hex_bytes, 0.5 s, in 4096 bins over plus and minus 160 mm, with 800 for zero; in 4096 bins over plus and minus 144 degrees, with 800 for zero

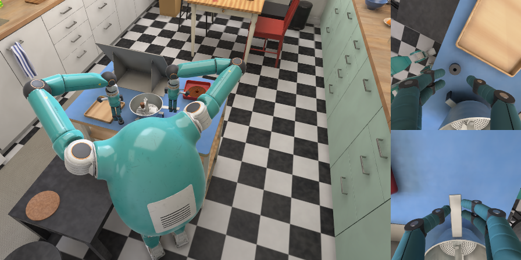R -86 944 970, -1 100 1, -13 0 -99, 17, tips 0 -18 145, 12 17 145, -12 17 146. L -379 963 927, 1 100 -1, -12 1 99, 40, tips 0 29 145, 12 -28 146, -12 -28 146. Base. Camera 1031, 2 76 65, 100 -3 0

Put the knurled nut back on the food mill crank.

800800800800800800FAD80080080080080080080080080080380186C8018007F2B8F8007CC7FA80082E7FA8008277FA800800800
